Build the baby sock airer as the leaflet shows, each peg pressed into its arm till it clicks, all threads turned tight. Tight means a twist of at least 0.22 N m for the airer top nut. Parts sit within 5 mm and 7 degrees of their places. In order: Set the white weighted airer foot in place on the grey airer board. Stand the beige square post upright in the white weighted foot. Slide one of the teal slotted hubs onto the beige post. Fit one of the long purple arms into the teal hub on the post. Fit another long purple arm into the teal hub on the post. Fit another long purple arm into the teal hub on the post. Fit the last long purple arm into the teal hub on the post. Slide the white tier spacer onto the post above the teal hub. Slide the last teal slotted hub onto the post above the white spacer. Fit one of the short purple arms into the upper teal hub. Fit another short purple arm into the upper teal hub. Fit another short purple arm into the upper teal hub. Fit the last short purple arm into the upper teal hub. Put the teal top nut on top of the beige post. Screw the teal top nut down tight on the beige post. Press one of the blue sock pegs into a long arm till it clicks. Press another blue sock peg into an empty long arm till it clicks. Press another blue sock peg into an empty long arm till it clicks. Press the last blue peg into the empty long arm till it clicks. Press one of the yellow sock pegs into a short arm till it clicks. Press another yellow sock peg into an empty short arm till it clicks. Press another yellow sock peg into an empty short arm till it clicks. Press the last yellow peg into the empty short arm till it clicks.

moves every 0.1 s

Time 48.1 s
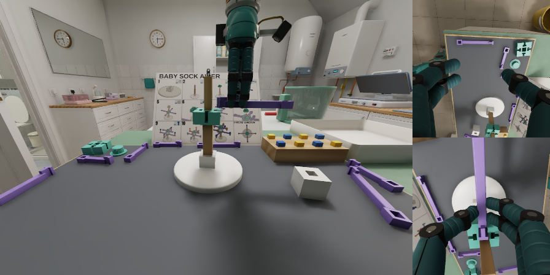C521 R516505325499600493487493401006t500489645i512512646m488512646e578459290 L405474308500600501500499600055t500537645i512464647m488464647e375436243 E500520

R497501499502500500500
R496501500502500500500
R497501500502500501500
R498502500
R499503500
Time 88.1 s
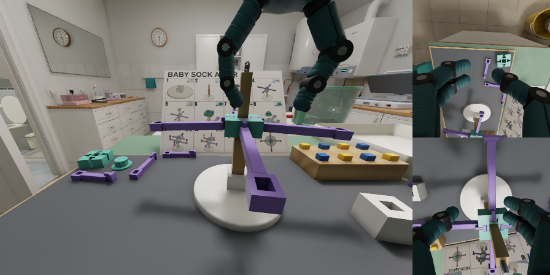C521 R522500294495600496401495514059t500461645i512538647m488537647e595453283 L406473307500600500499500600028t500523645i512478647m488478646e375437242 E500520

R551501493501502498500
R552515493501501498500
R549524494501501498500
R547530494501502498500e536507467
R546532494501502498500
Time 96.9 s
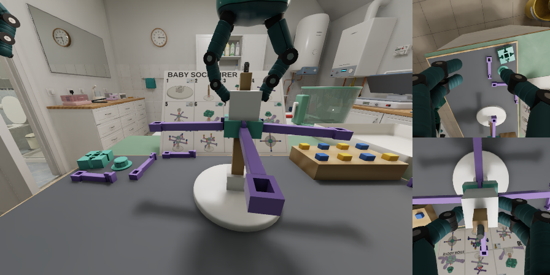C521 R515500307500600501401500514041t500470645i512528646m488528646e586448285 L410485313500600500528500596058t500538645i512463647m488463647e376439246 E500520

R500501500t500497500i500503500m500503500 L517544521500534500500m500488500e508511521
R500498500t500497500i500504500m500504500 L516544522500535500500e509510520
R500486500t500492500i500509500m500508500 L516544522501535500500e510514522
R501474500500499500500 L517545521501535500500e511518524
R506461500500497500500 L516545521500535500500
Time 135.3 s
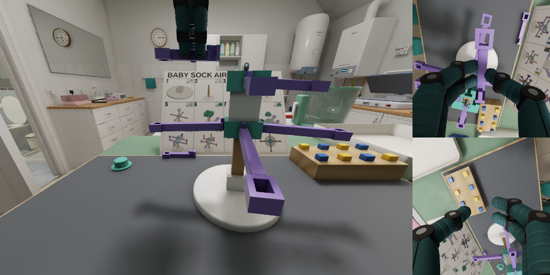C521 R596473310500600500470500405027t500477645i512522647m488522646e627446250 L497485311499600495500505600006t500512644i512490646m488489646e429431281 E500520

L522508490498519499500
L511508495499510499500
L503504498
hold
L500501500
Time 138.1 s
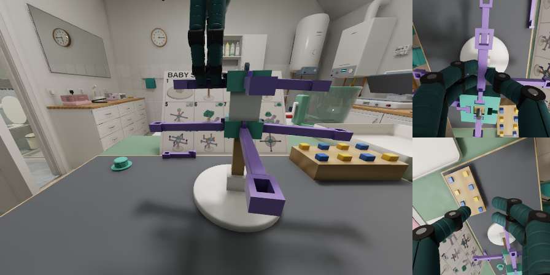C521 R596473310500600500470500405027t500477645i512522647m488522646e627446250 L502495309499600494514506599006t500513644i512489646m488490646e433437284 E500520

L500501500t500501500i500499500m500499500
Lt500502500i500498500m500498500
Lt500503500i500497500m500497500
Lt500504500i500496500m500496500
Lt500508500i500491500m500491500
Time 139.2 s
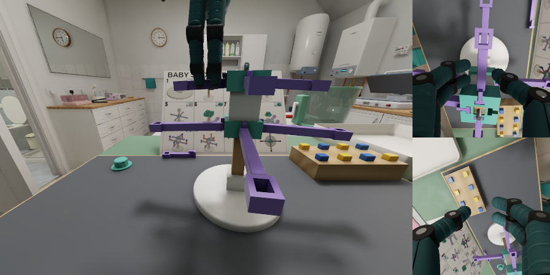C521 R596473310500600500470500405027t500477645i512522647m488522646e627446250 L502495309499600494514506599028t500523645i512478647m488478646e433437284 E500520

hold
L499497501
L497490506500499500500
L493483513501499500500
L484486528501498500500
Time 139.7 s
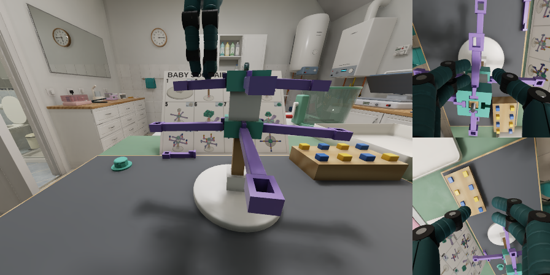C521 R596473310500600500470500405027t500477645i512522647m488522646e627446250 L500490313499600495513505599028t500523646i512478647m488478646e433435284 E500520

L476495542501497500500
R500501501500499500500 L472509547502496500500
L475522543502496500500
L481536533502497500500
L487547524502497500500
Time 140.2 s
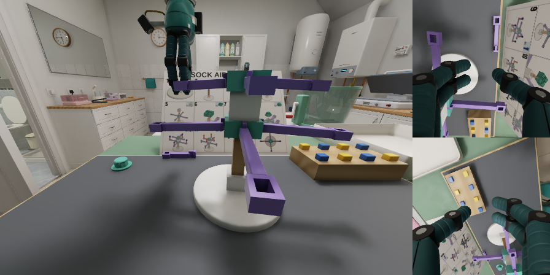C521 R596474310500600500471500404027t500477645i512522647m488522646e627446249 L487501334500600497506503600028t500523646i512478647m488478646e431443286 E500520

L489553519502497500500
L490554517502497500500
L492549514502497500500
L493544512502498500500
L496535508502499500500e501515503
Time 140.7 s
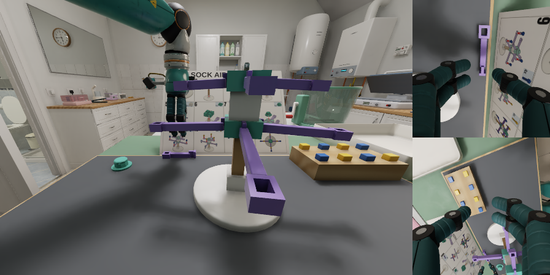C521 R596473310500600500471500404027t500477645i512522647m488522646e627446249 L483526342500600499501501600028t500523646i512478647m488478646e430457290 E500520

L498526504501499500500e501510502
L499513501e500506501
Le500502499
hold
hold
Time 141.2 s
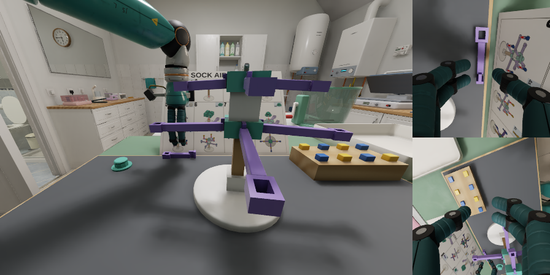C521 R596473310500600500471500404027t500477645i512522647m488522646e627446249 L482533343500600500500500600028t500523646i512478647m488478646e431460290 E500520

R500501500
hold
L500504500t500497499i500501500m500501500
L500512500500500499500t500493498i500505499m500505499
L500519500t500497499i500502500m500501500
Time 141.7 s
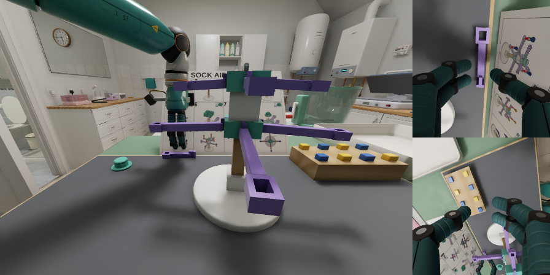C521 R596473310500600500471500404027t500477645i512522647m488522646e627446249 L482536343501600500500500600022t500519645i512480646m488480646e431462290 E500520

L501521500t500493498i500505499m500505499
L501520499t500500501i500501500m500501500
L500515500t500496499i500504499m500504499
L500510500t500504502i500499501m500499501
Lt500503501
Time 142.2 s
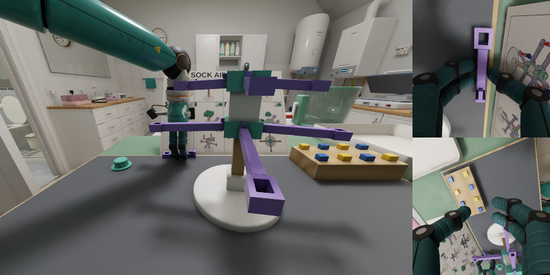C521 R596473310500600500471500404027t500477645i512522647m488522646e627446249 L482544343501600500500500600017t500517644i512483646m488483646e432467291 E500520

hold
hold
Lt500496500i500503500m500503500
Lt500495500i500504500m500504500
Lt500495500i500504500m500504500
Lt500495500i500505500m500505500
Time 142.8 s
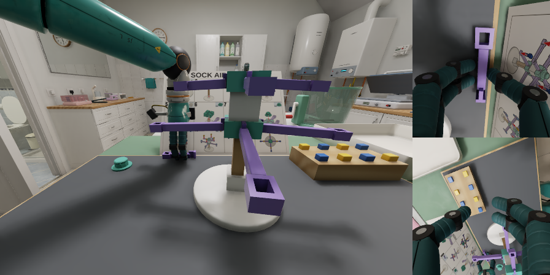C521 R596474310500600500471500404027t500477645i512522647m488522646e627446250 L482544343501600500500500600014t500516646i512485647m488485646e432467291 E500520

Lt500499500i500505500m500505500
Li500505500m500505500
Lt500501500i500506500m500499500
Li500506500
Li500506500
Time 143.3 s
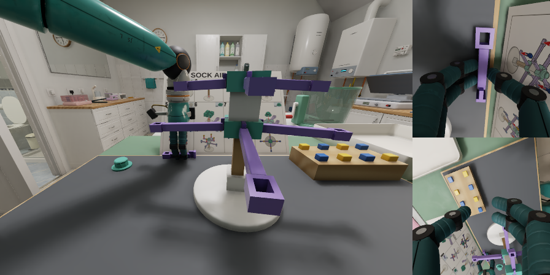C521 R596473310500600500471500404027t500477645i512522647m488522646e627446250 L482544343501600500500500600011t500516646i512488648m488487647e432467291 E500520

Lt500490496i500507496m500508497
Lt500481492i500514493m500515495
Lt500476487i500519490m500520491
L500499501m500519492
L502489499500504500500
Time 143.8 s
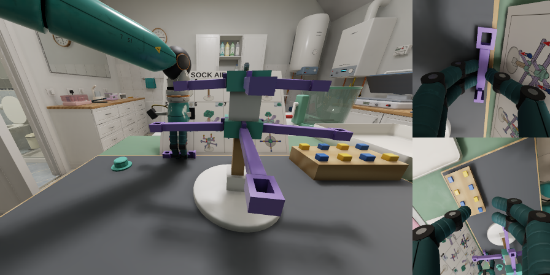C521 R596473310500600500471500404027t500477645i512522647m488522646e627446249 L482544343501600500500500600006t500513645i512490646m488489646e432467291 E500520

L505475497500509500500
L511462493500518500500t500478489m500519491
L517454489500528501500
L520450487500533502500
L521450487499533502500
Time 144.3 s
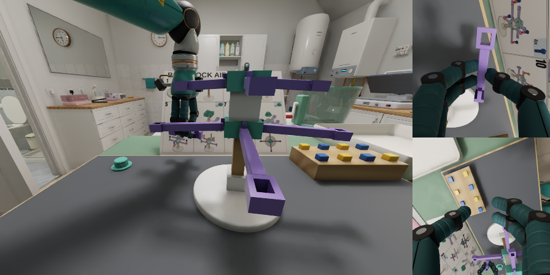C521 R596473310500600500471500404027t500477645i512522647m488522646e627446249 L489524338499600501539500592006t500513645i512490646m488489646e433456290 E500520

L521450487499534501500
L521450488499534501500
L521450487499534502500
L521450487499534502500
L525454485499536501500
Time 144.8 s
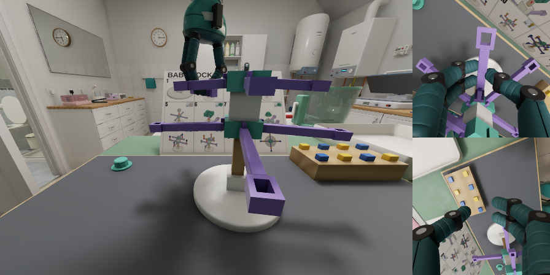C521 R596473310500600500471500404027t500477645i512522647m488522646e627446249 L500496331497600501586502550006t500513645i512490646m488489646e441443287 E500520

L529461483499537502500
L532476480498536502500
L532491480498532502500
L524504485499522501500
L514509491500512500500
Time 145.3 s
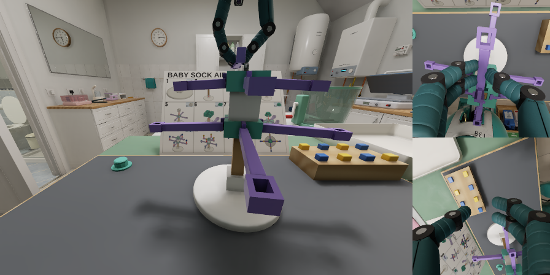C521 R596474310500600500471500404027t500477645i512522647m488522646e627446249 L516486322495600501600505493006t500513645i512490646m488489646e454439285 E500520

L505507497500505500500
hold
L500500500
hold
L500501500499500500500
L500502499498499500500
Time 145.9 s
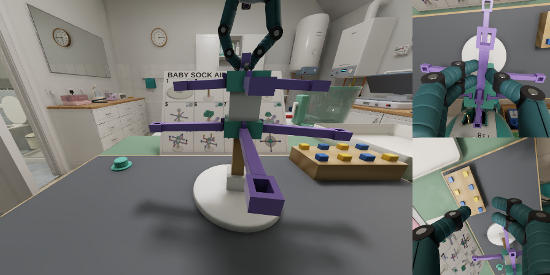C521 R596473310500600500471500404027t500477645i512522647m488522646e627446249 L517488321495600501599505488006t500513645i512490646m488489646e455440285 E500520

L500504498498498500500i500518492m500520490
L499504498498498500500
L499504499
L500503500
L500503500
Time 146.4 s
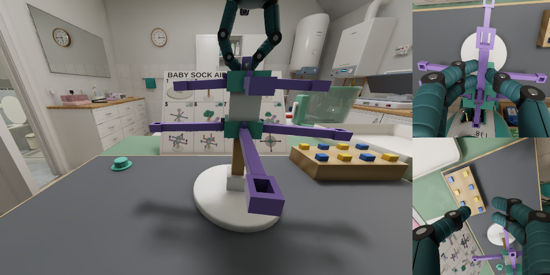C521 R596473310500600500471500404027t500477645i512522647m488522646e627446249 L517490320495600498599505491006t500513645i512490647m488489646e455441286 E500520

L500504500
L500504500
hold
hold
hold
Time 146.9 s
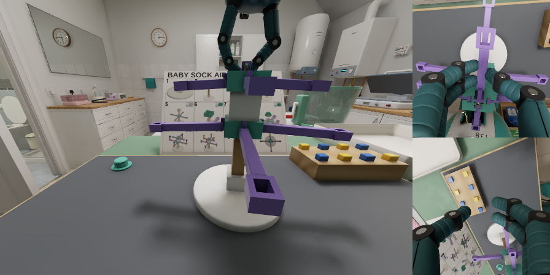C521 R596473310500600500471500404027t500477645i512522647m488522646e627446249 L517491320495600498599505491006t500513645i512490647m488489646e455442286 E500520

L500505500501500500500
L500511500
L500512500
L500509500
L500505500
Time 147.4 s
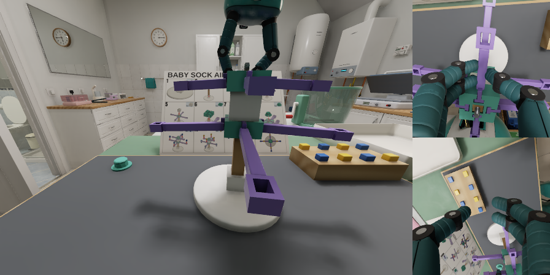C521 R596473310500600500471500404027t500477645i512522647m488522646e627446249 L517496320495600499599505491006t500513645i512490647m488489646e454444287 E500520

hold
hold
Lt500489495i500509496m500511495
L500501500t500499500i500501500m500501500
Lt500501500i500499500m500499500
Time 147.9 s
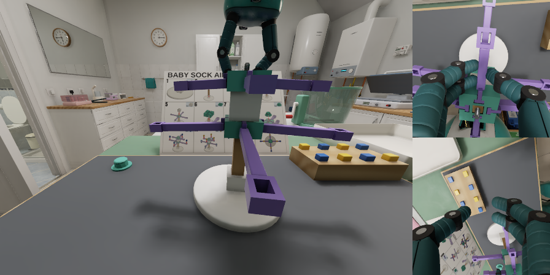C521 R596474310500600500471500404027t500477645i512522647m488522646e627446249 L517496320495600499599505491008t500514645i512489647m488488646e454444287 E500520

L500501500501500500500t500502500i500497500m500497500
Lt500503500i500496500m500496500
Lt500508500i500490500m500492500
Lt500516500i500483500m500484500
Li500484499m500485500
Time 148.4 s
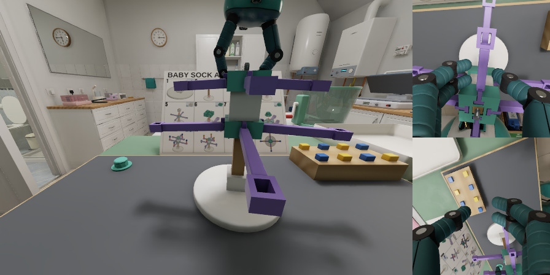C521 R596473310500600500471500404027t500477645i512522647m488522646e627446249 L517496320495600499599505491033t500526645i512476647m488477646e454444287 E500520

hold
hold
hold
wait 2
L500499500
hold
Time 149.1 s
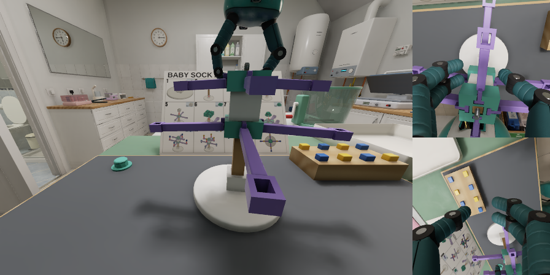C521 R596473310500600500471500404027t500477645i512522647m488522646e627446249 L517496320495600500599505491046t500532645i512469646m488469646e454444287 E500520

hold
L500492500
L500479500
L488479501500497500500
L468492504500492499500
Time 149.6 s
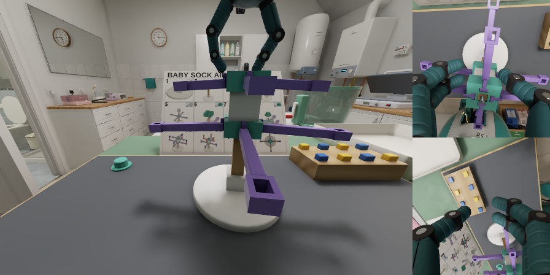C521 R596474310500600500471500404027t500477645i512522647m488522646e627446249 L513489321495600500600505494046t500532645i512469646m488469646e452441286 E500520

L453509507500489499500e453499503
L448521508500488499500
L449527507500488499500
L450527507500488499500
L450527507500487499500
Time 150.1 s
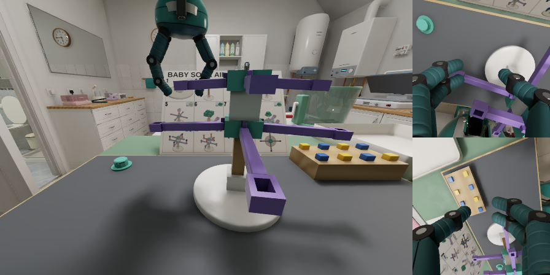C521 R596473310500600500471500404027t500477645i512522647m488522646e627446249 L486501324497600499599503517046t500532645i512469646m488469646e426444286 E500520

L450528507500487499500
L450528507500488499500
L450527507501488499500
L450527507501488499500
L450528506500488499500
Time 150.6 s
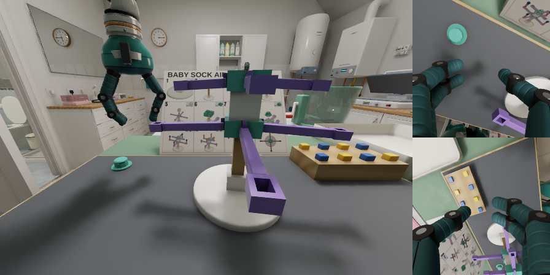C521 R596473310500600500471500404027t500477645i512522647m488522646e627446249 L459516328500600500592500539046t500532645i512469646m488469646e404452280 E500520

L454529506500489499500e473510487
L462531505500491500500
L474530503500494500500
L488526502500497500500
L497519501
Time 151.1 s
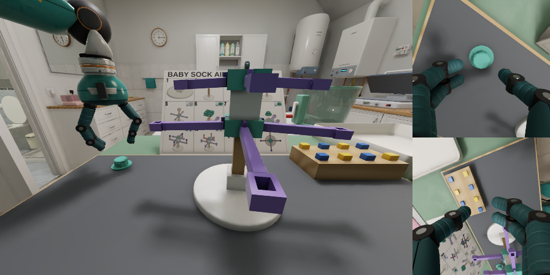C521 R596473310500600500471500404027t500477645i512522647m488522646e628446250 L444531330500600500586500550046t500532645i512469646m488469646e395458275 E500520

hold
hold
hold
hold
L501513500
L501525500501499499500
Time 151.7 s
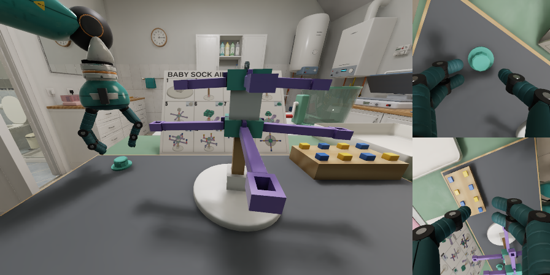C521 R596473310500600500471500404027t500477645i512522647m488522646e627446250 L444534330500600500586500550046t500532645i512469646m488469646e395460276 E500520

L501527500
L500520500
L500512500
hold
hold
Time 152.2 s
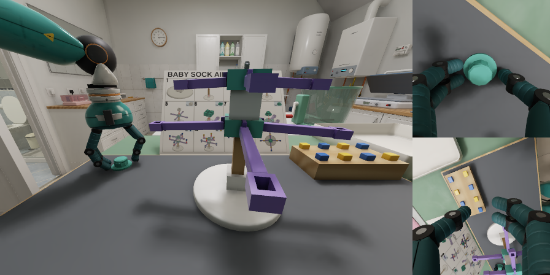C521 R596473310500600500471500404027t500477645i512522647m488522646e627446250 L445543330501600501586499551046t500532645i512469646m488469646e395465277 E500520

hold
Lt500495500i500504500m500504500
hold
Lt500495500i500504500m500504500
Lt500495500i500504500m500504500
Lt500495500i500504500m500504500
